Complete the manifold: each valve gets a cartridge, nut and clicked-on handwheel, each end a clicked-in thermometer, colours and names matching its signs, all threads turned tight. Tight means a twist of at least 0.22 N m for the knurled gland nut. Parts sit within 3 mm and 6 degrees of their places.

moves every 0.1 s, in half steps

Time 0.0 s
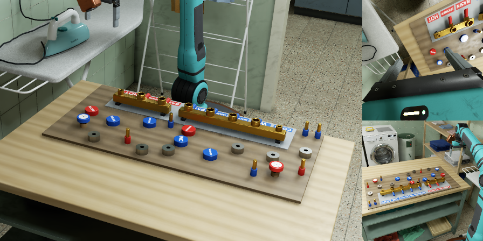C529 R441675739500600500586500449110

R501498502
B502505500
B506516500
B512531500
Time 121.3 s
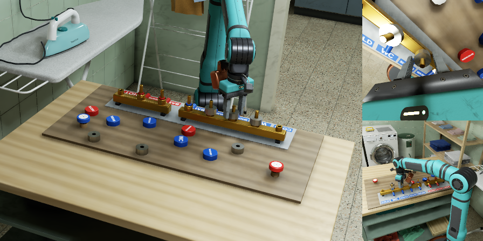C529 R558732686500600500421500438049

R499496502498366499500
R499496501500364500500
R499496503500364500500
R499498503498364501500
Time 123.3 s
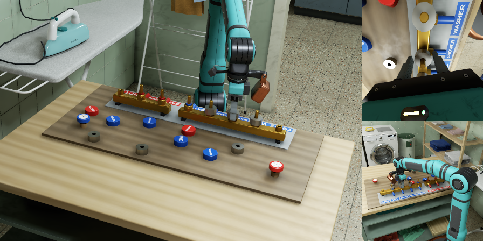C529 R557732686500600500502500600049

R500496502500364500500
R500498502500364500500
R499498502500388500500
R499498502500430500500
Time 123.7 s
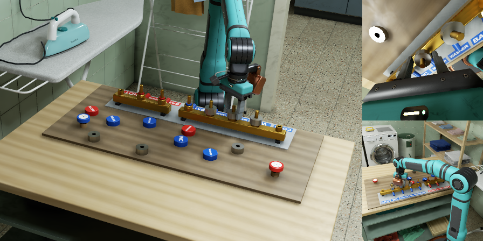C529 R558732686500600500434500576049

hold
hold
R500496503500500500460
R500496503500500500460
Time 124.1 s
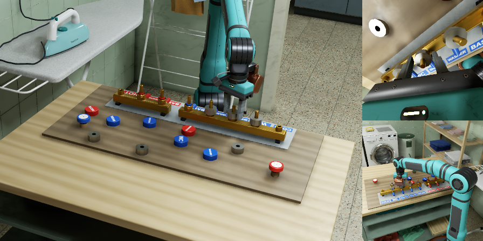C529 R557732686500600500429500571039

R500496503500500500460
R500496503500500500490
R500496503500524500490
R500498503500568500490
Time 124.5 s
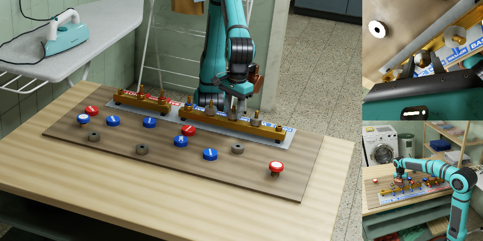C529 R557732686500600500434500575039

R500498503500606500500
R500498503500628500500
R501498503500634500500
R499498502500638500500
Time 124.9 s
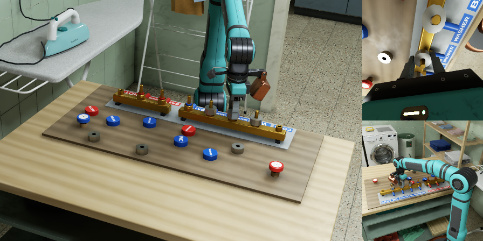C529 R557732686500600500491500600039

R500498502500638500500
R500498502500638500500
R500498500500636500500
R500498500500636500500
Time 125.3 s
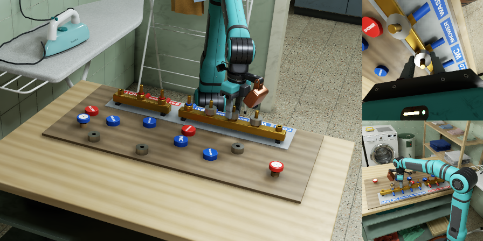C529 R557732687500600500573500568039

R500498500500636500500
R500498500500638500500
R500498500500638500500
R500498500500638500500
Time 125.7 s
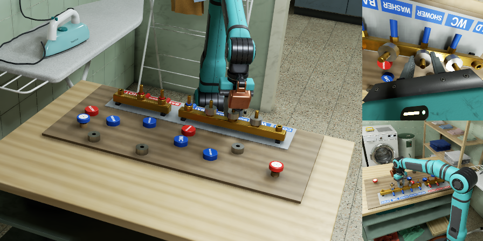C529 R558732687500600500600500495039

R500498500500636500500
R498498498500636500500
R497498499500636500500
R497498499500638500500
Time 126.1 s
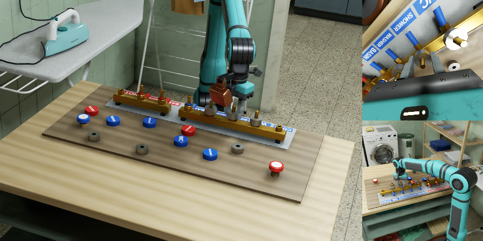C529 R558732687500600500566500424039

R497498500500638500500
R497498500500638500500
R497498501500636500500
R498498502500636500500
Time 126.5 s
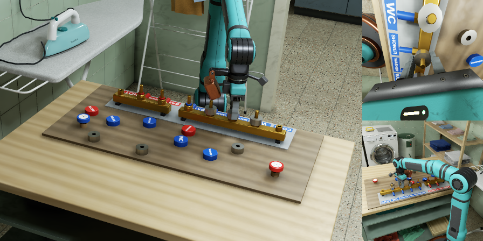C529 R558732686500600500491500400039

R498498500500636500500
R496498501500638500500
R496498502500638500500
R497498502500638500500
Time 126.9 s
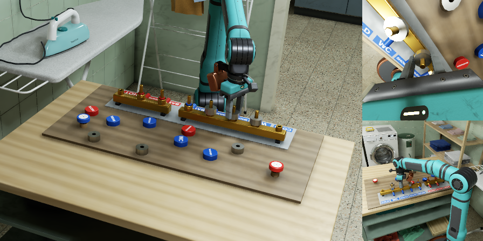C529 R558732686500600500422500438039

R497498503500612500500
R498498503500570500500
hold
hold
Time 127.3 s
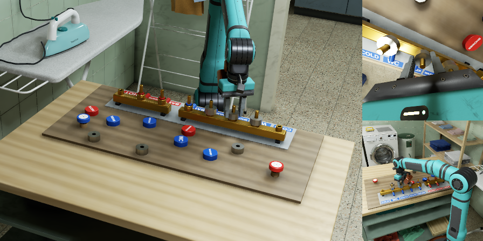C529 R558732686500600500403500474039

hold
hold
R497496503500500500510
hold
hold
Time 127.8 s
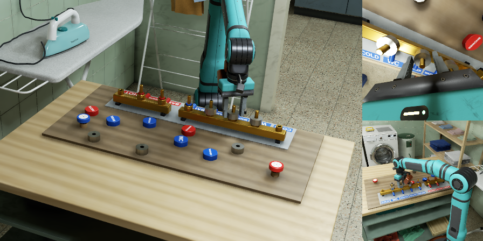C529 R557732686500600500403500474049

R499498502
R499498502500474500500
R499498502500430500500
R499498502500388500500
